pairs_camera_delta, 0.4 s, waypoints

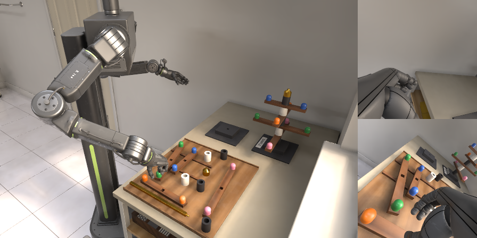R -85 210 963, -2 86 50, 72 -33 61, 27, tips 12 20 104, 20 59 106, 5 59 105, -9 34 52, -18 34 48. L 24 -219 1499, 65 72 -25, -59 26 -77, 81, tips 13 10 103, 18 -89 104, 3 -90 105, -11 -90 102, -24 -88 86. Base. Camera 742, -1 -87 -49

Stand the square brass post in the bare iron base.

R: position x=-1 y=+54 z=-27 rotation rx=-0.7 ry=-8.1 rz=-6.0 thumb thumb_x=+0 thumb_y=+0 thumb_z=+0 index index_x=+0 index_y=+0 index_z=+0 middle middle_x=+0 middle_y=+0 middle_z=+0 ring ring_x=+0 ring_y=-1 ring_z=+4 little little_x=+1 little_y=+0 little_z=+2 | L: position x=+0 y=+0 z=+0 rotation rx=+0.0 ry=+0.0 rz=+0.0
